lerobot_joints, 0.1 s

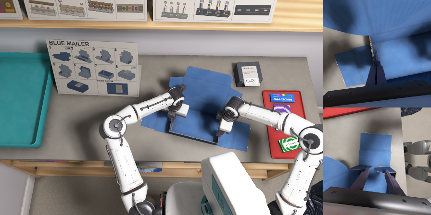R joints 136 12 -138 101 137 -57 161, 436 -84 885, 0 1 -100, -96 29 0, 59. L joints 108 27 -117 89 107 -72 39, 498 139 817, -1 0 -100, -29 -96 0, 2. Torso joints 258. Base. Camera 8 183 2127, 39 1 -92, 4 -100 1
{"right_j1.pos": 135.9, "right_j2.pos": 11.9, "right_j3.pos": -137.5, "right_j4.pos": 100.6, "right_j5.pos": 136.9, "right_j6.pos": -57.0, "right_j7.pos": 161.0, "right_grip.pos": 46, "left_j1.pos": 108.2, "left_j2.pos": 26.9, "left_j3.pos": -117.5, "left_j4.pos": 89.5, "left_j5.pos": 107.5, "left_j6.pos": -72.2, "left_j7.pos": 39.2, "left_grip.pos": 2, "t1.pos": 257.8, "forward.pos": 0.0, "left.pos": 0.0, "turn_left.pos": 0.0}

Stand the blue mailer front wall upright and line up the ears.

{"right_j1.pos": 135.1, "right_j2.pos": 11.2, "right_j3.pos": -138.3, "right_j4.pos": 101.8, "right_j5.pos": 136.3, "right_j6.pos": -55.5, "right_j7.pos": 161.9, "right_grip.pos": 47, "left_j1.pos": 107.9, "left_j2.pos": 25.3, "left_j3.pos": -118.4, "left_j4.pos": 89.5, "left_j5.pos": 105.7, "left_j6.pos": -72.0, "left_j7.pos": 41.1, "left_grip.pos": 0, "t1.pos": 256.9, "forward.pos": 0.1, "left.pos": 0.0, "turn_left.pos": 0.0}
